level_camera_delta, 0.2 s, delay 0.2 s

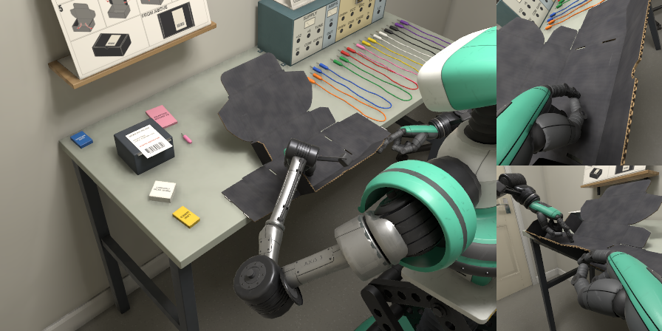R 412 1017 1103, -47 63 -62, -88 -35 31, 0, tips 33 77 95, 29 109 121, 5 40 64, -10 37 59, -22 37 55. L 141 1003 1014, -3 100 3, -12 2 -99, 0, tips 33 -78 94, 29 -112 121, 5 -40 64, -10 -37 58, -21 -37 55. Base. Camera 1862, 0 68 73, 100 0 0

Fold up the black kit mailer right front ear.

R455468517515482486500t500501500i500500500m500500500r500500500l500500500 L500512496494500501500t500500500i499519505m500500500r500500501l500500501 B500500500
